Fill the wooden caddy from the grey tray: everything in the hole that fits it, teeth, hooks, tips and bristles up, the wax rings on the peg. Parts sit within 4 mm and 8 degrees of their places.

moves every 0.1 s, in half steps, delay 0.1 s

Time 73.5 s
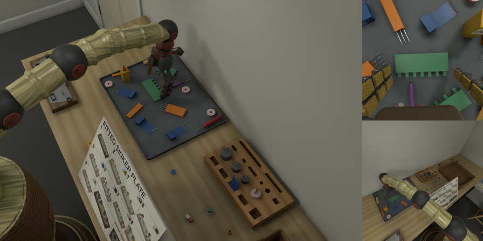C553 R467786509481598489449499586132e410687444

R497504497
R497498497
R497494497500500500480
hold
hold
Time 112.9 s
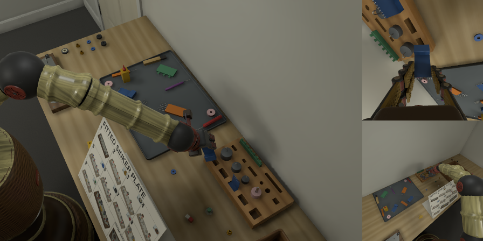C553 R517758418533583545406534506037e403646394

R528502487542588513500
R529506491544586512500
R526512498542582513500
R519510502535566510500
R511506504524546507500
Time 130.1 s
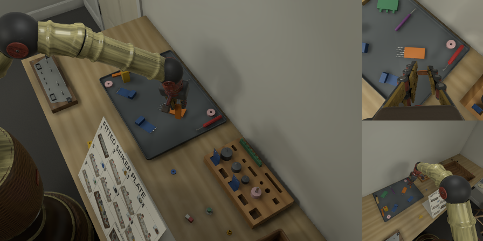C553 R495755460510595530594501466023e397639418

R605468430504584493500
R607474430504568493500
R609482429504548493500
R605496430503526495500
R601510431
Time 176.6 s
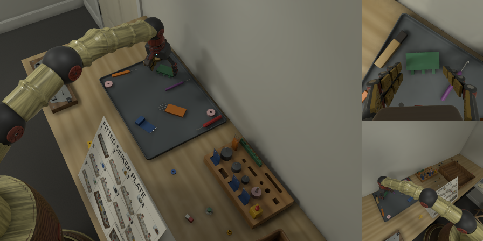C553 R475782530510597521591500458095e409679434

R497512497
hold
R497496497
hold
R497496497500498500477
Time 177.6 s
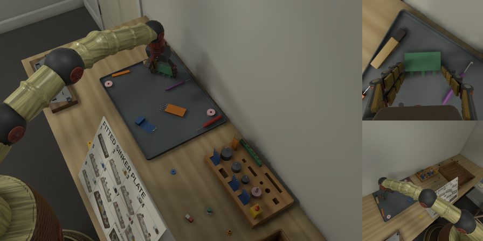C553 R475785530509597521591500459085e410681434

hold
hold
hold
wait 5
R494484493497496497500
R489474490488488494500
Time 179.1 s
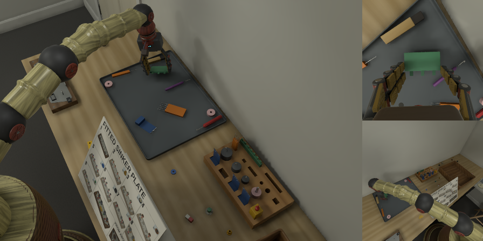C553 R468776525518598492598482496083e404684439

R446470453426438474500
R445478451426442472500
R448482453427446470500
R450492454427450470500
R455502457429452467500
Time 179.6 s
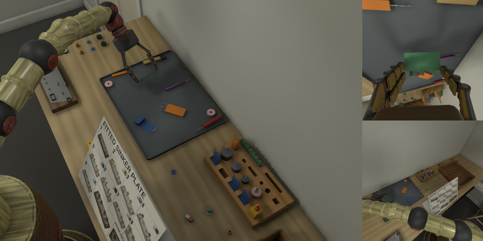C553 R455771514553572455579478558083e386688449

R468514466432456464500
R480518478438462463500
R493520489452472470500
R501516496468480479500
R503506497483490488500
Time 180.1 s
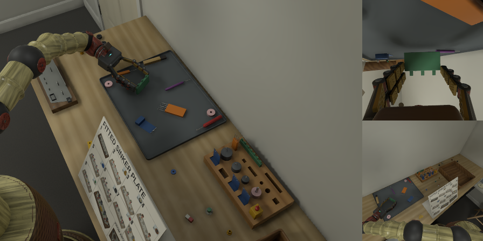C553 R450775509583528451551498586083e372698455

hold
hold
hold
R499504496
R499512496
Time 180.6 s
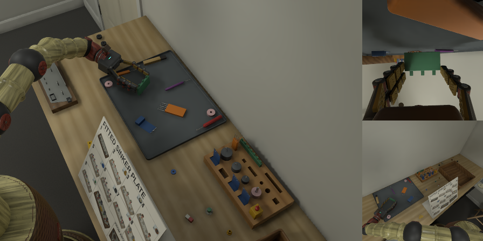C553 R450776509585522452549500587083e372702455

R499514496
R500510498500498500516
hold
hold
hold
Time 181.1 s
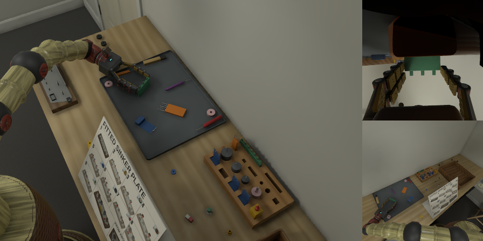C553 R450779509585522453548500588083e372705456

hold
R499496496
hold
hold
hold
R497492497506500509500
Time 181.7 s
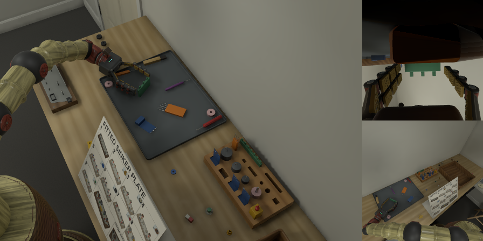C553 R450780509585522453548500588099e372705455

R499490496513500522500
R501486496521502536500
R501490494527502547500
R501488496531500552500
R501488496531500554500
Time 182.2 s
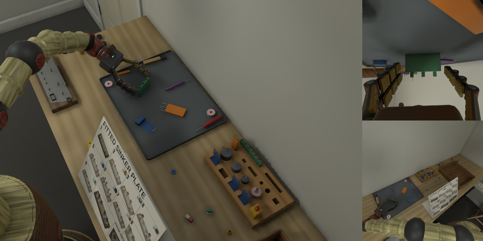C553 R451779508578546457548500587099e374689452

R501492496530500557500
R501492496530500557500
R503492495532500556500
R503492495532502556500
R503494495532502556500
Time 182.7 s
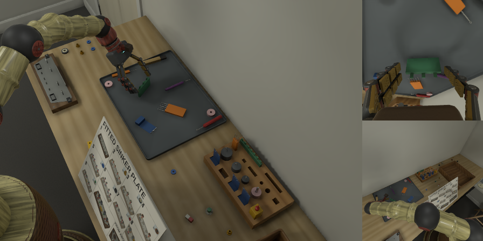C553 R451778508546585475548500588099e385665440

R503496495531500554500
R504496493531500554500
R504496493531500554500
R505496495532500556500
R503498495531500554500
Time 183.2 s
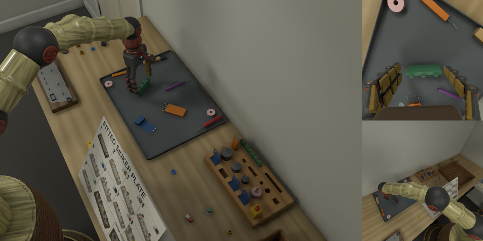C553 R453777507502600500549499587099e400658428

R503498495527498545500
R501498496520498532473
R497498497510500518500
R498498499504500507500
hold
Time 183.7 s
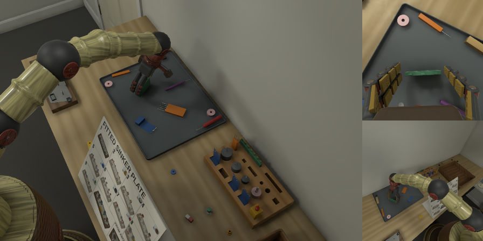C553 R454777507469593519549499587099e413664423

R497498497
hold
hold
hold
hold
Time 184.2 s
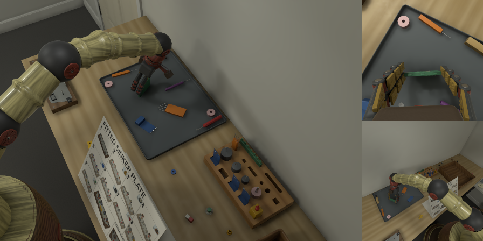C553 R454778507468593519549499587083e414665423

hold
R498486492500504500500
R502474483500510500500
R518456461498522499500
R533446437495534497500
R554444415495542495500
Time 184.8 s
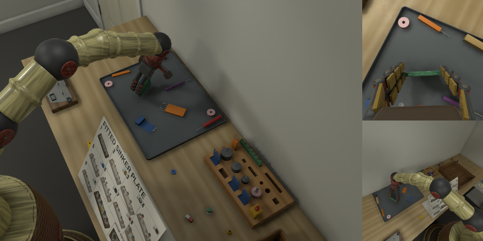C553 R455774503470593520555500583083e413659419

R568450404493544497500
R578458402493544497500
R582460403493544497500
R584464402495544497500
R584464400495544497500
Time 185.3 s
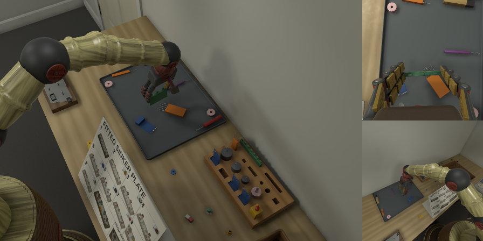C553 R473762481482595526583501556083e415645403

R586466402497542497500
R588468403498542499500
R588470403498542499500
R591472405498542499500
R591474405497540497500
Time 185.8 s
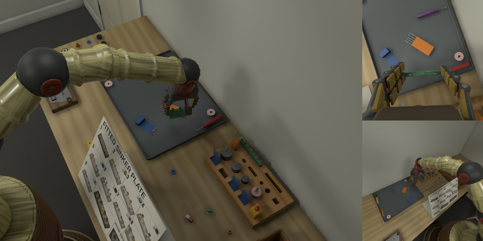C553 R496755456493595529598501520083e419639389

R593476404499540496500
R593478406499542496500
R595480406499542496500
R595486406500542498500
R598490407501542498500
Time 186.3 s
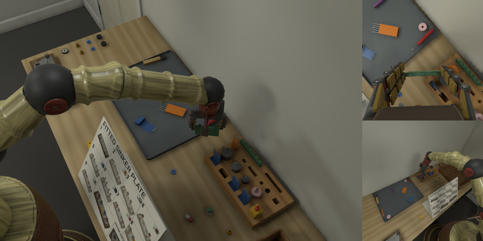C553 R520750432505596529599499484083e426640377

R600492411501544496500
R601496413503544495500
R601504415503544495500
R602514417503544495500
R604526426503546495500
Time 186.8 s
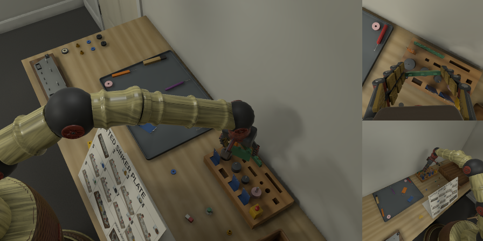C553 R547749409517595526585499448083e437649368

R602540435505546495500
R590554454504544493500
R575560470504540493500
R549550491503530495500
R527534500503520495500
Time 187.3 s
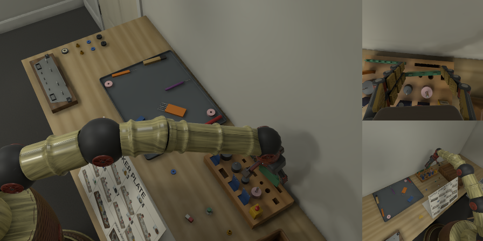C553 R572761395529593521559500419083e450670364

R507514504501510496500
R499502502
hold
hold
hold
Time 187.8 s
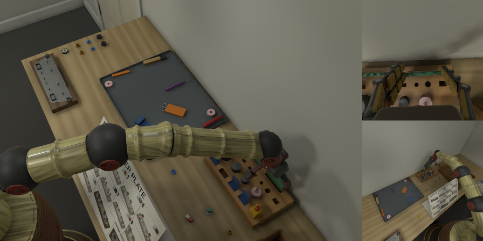C553 R576765395533593519551499414083e451675365

hold
R494496501
R494496501
hold
hold
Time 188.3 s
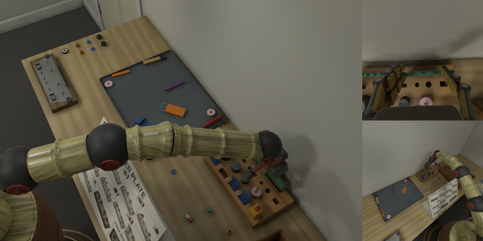C553 R575766395533593519551499414083e451675365

R498502499500500502500
R500506498499502504500
R499512496
R500512498
R498510499500500500500
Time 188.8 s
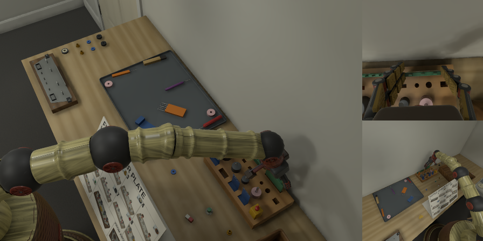C553 R576768395531593518550500414083e453679365

R498506499
hold
hold
hold
R496508499
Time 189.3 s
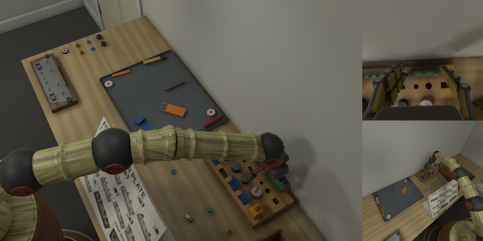C553 R576770395530594518550500414083e453681365

R496518499
R496522499
R498514499500500500510
R498502499500500500509
R496498499
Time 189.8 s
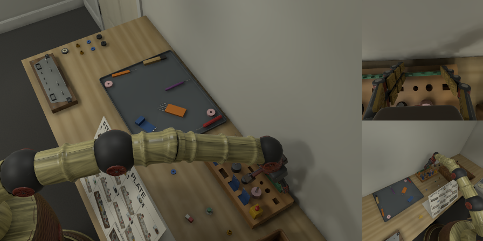C553 R576774395530594518550500414083e454683365

hold
hold
hold
hold
hold
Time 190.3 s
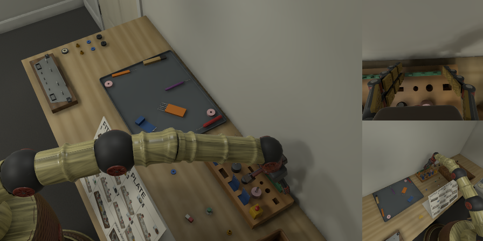C553 R576775395530594518550500414092e454683366

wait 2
R496482499
R493464497500498500460
R480434503498492500460
R461418509497484503460
R439408531497476503500
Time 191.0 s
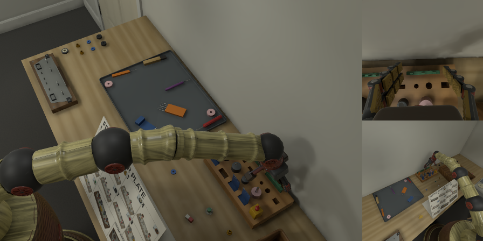C553 R575769395530594518552500415092e452678365

R422418551495468503500
R415436575493466504460
R417452593493466506460
R419470603493466506500
R423480608495466505500
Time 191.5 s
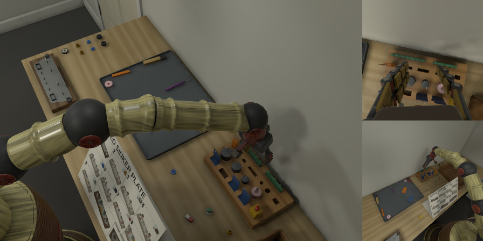C553 R557750410523595520572497431060e442657371

R424490612495468505500
R426498614497468505500
R430508613497468503500
R436516612497466503500
R440530613497466505500
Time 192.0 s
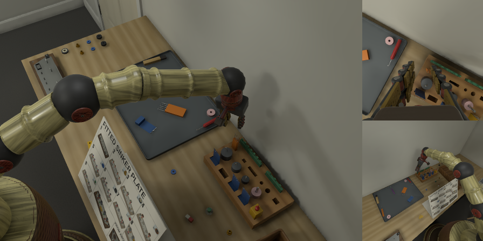C553 R538749439514597521589496455038e434653384

R445542609497466505500
R454560601497466503500
R462572593499466502500
R474582574499470502500
R486584553499472502500
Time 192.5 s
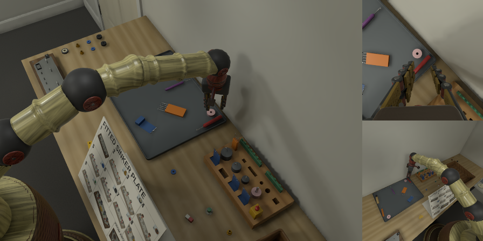C553 R526762467505598520599498484038e434667400

R496566528500480500500
R498542511502486500500
R500512502
R497500497
hold
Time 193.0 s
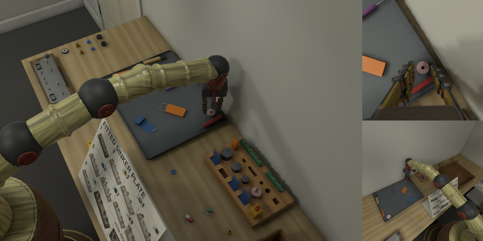C553 R524778475501598519600499500038e438682406

hold
R497506497500498500500
R499514496500496500500
R499522496500496500500
R499522496500496500500
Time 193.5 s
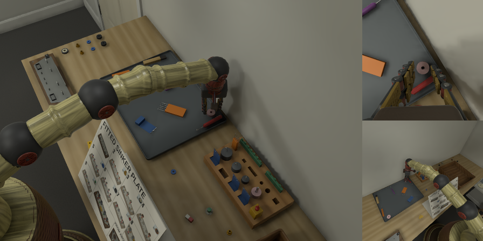C553 R524779475501598519600499501038e438683406

R497516497
R495512497
hold
R495500497
hold
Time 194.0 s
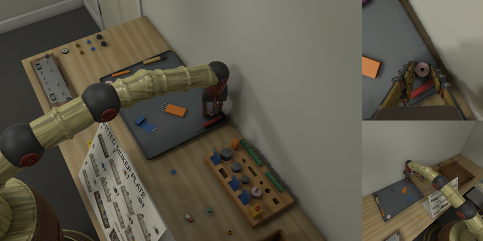C553 R524784475500598519600499503038e439687406

R497496497500500500484
hold
hold
hold
hold
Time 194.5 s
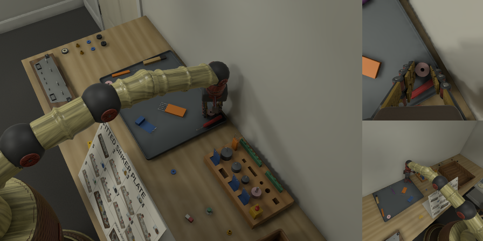C553 R525784475500598519600499503033e439687406

hold
hold
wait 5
R497494495
hold
R497494495
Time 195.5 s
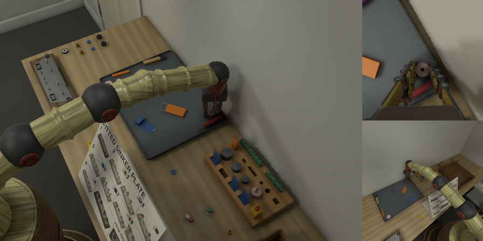C553 R525784475500598519600499503032e439687406

hold
hold
R497482497
R496468493500504500500
R494446475500516500500
R491434453500528500500
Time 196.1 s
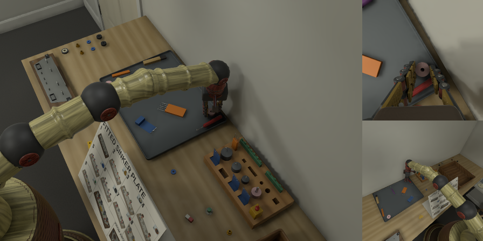C553 R525782475500598519600499502032e438685406

R494426423500542500500
R501434399499552502500
R510444385499558502500
R517452381499556502500
R522454382498554500500
